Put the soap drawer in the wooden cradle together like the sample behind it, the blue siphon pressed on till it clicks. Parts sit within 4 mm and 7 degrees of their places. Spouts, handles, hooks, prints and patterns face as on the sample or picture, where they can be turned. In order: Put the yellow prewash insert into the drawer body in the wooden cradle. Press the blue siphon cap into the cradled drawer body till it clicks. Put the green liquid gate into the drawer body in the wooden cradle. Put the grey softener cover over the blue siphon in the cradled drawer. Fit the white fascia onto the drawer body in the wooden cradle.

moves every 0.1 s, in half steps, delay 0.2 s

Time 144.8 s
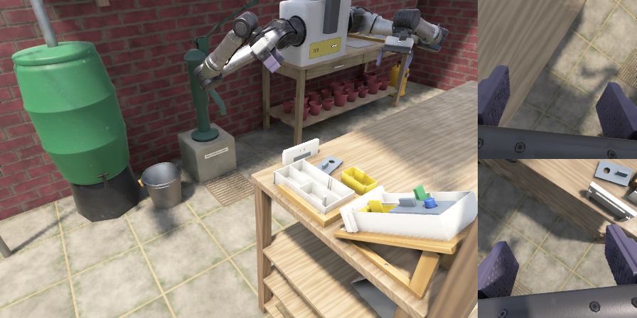C532 R529583534562576481476496403094e458604583 L646599563475592471417495556094e716587625

hold
B500498500
B500493498
B500485496
B500477494
B500469493
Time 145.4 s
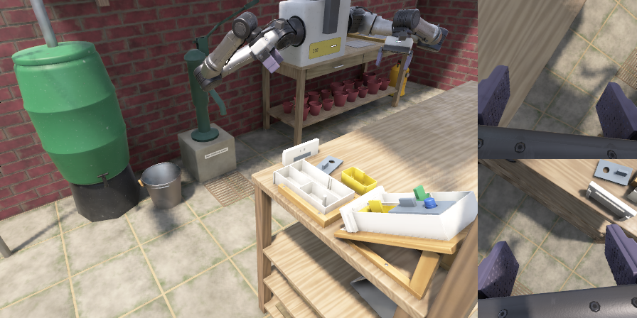C532 R527583533562576481475496403094e455604582 L644599561475592471417496556094e714587623

B500462491
B501455490
B502449488
B502444487
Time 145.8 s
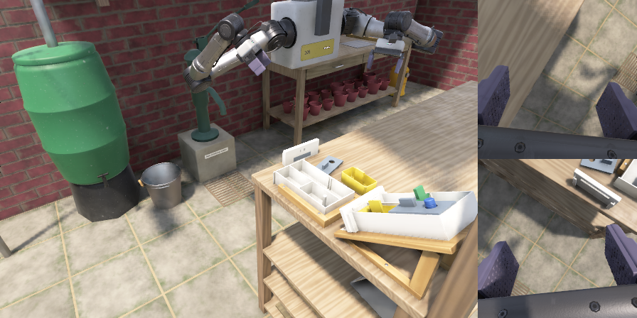C532 R511583526561576479473496404094e441604577 L629599552474592471419495558094e701588611

B502439486
B503435485
B504431484
B505428483
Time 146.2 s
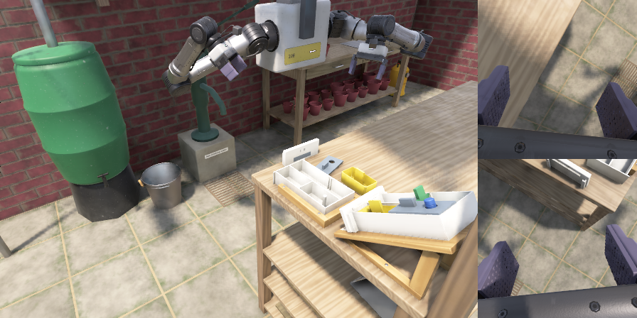C532 R486583515561576477469496405094e418604569 L605599536473592472421495561094e679587593

B506426482
B507425482
B508425482
B509426482
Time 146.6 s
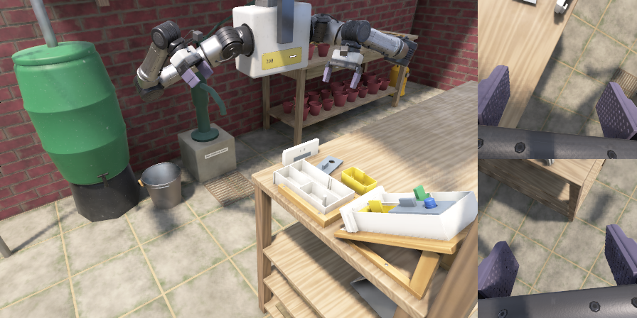C532 R454583502559576474464496407094e390604559 L575599517472592474424495565094e651587570

B509427482
B510429483
B511432484
B511436484
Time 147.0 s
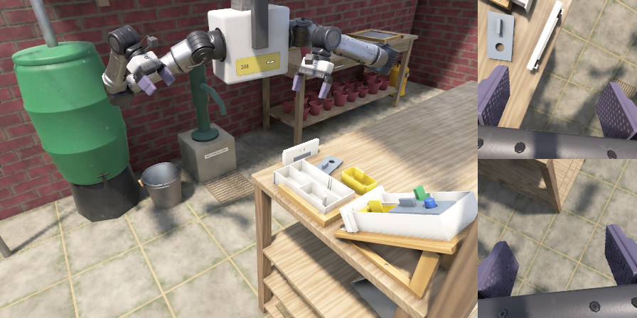C532 R427583490558576471460496408094e368604552 L548599500471592475427495568094e630587553

B511440485
B511445487
B510451488
B509457489
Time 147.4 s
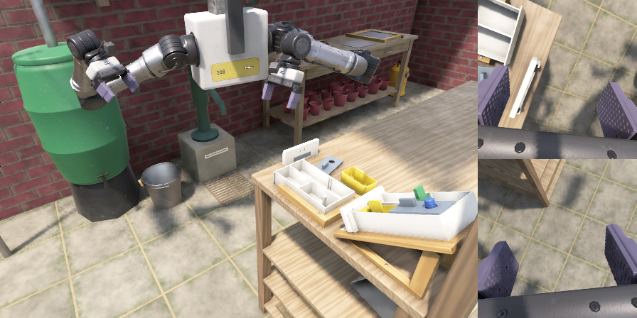C532 R400583479557576469456496410094e343604543 L521599484470592476430495572094e605587532

B509463491
B507469493
B505476494
B504484496
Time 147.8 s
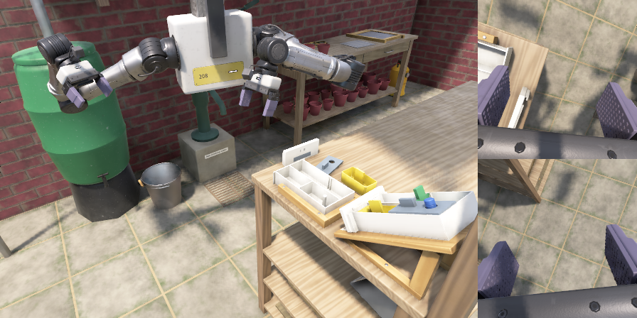C532 R382583472556576467453496412094e326604537 L503599473469592477432495574094e587587518

B503492498
hold
hold
hold
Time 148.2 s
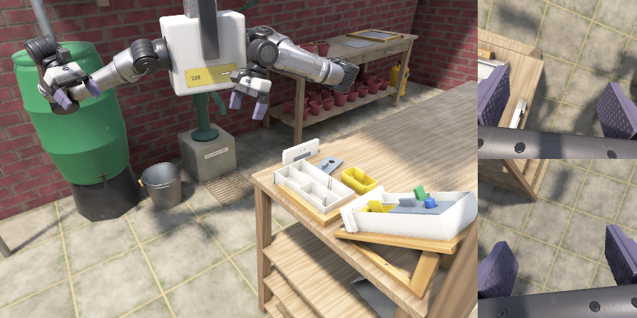C532 R376583469556576467453496412094e319604535 L497599469469592477433495574094e580587512

hold
hold
hold
hold
